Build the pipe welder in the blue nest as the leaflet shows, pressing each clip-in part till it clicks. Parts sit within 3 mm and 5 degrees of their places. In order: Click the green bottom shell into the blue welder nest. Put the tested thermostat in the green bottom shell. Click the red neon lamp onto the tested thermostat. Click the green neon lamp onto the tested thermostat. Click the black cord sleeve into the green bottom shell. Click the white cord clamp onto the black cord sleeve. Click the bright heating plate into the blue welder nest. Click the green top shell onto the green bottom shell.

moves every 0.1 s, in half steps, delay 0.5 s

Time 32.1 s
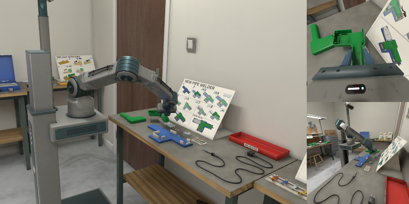C516 R522629638483566573597499523035e472546547

R529500392498480502500e506530498
R529502394500486500500e510530500
R529502396500492500500e508530498
R529504404e508532500
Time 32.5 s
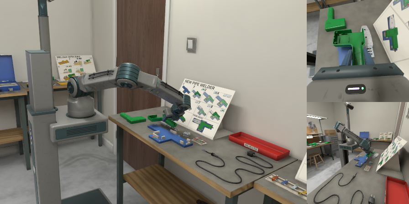C516 R526629616465566567588499547035e473553545

R523512432498498500500e510530504
R512520462
R506514486
R502506496
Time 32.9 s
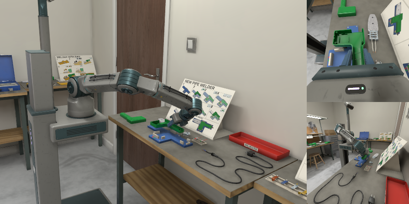C516 R531629593458566563583500556035e475560544

hold
hold
hold
hold
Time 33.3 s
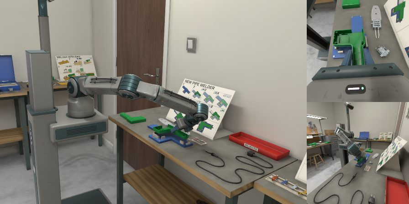C516 R534631583457566562582500557035e476565545

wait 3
R504502498502500500500
R508504498504498500500
R506512498
R502520500
R500524500
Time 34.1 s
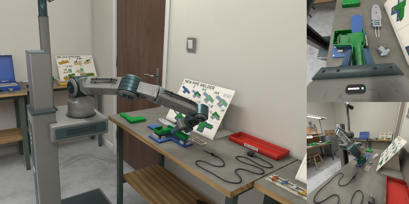C516 R534632583458566562582500557035e476565545

R500524500
R500524500
R500524500
R500526500
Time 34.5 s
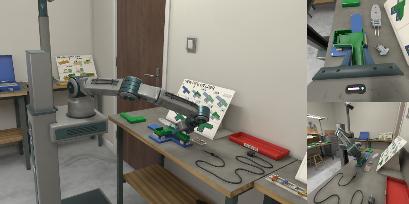C516 R536634582457565562582499557035e478568546

hold
hold
hold
hold
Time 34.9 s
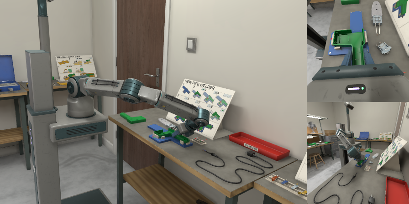C516 R536636582457565563582499557035e478569546

R500518500
R500512500
R500504500
R500498500
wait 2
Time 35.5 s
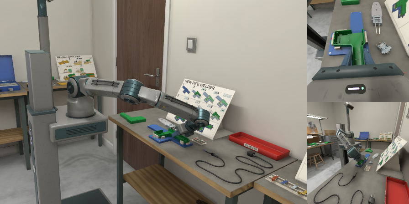C516 R536637582457564563582499557035e479570547

hold
hold
hold
R500498500498500498515
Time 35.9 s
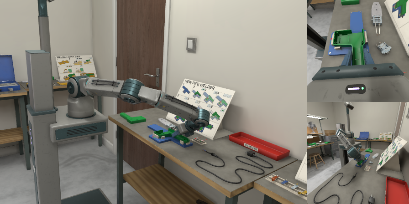C516 R536636582457565563582499557035e478569546

hold
hold
R500500500
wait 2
R502486502500502500500
